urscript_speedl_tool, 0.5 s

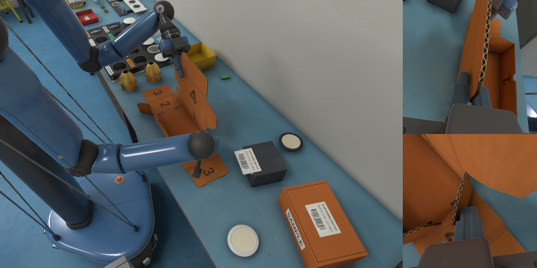R 15 733 556, 6 79 61, 100 -2 -7, 0. L -62 587 763, 31 66 -68, -88 -7 -47, 7. Base. Camera 1578, 0 77 64, 100 0 0

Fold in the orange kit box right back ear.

speedl(in_tool([0.068, -0.063, 0.063, -0.53, -0.29, 0.83]), a=5) # right
rq_move(255) # right
speedl(in_tool([0.000, 0.000, 0.000, 0.00, 0.00, 0.00]), a=5) # left
rq_move(252) # left
set_base([0.000, 0.000, 0.000])
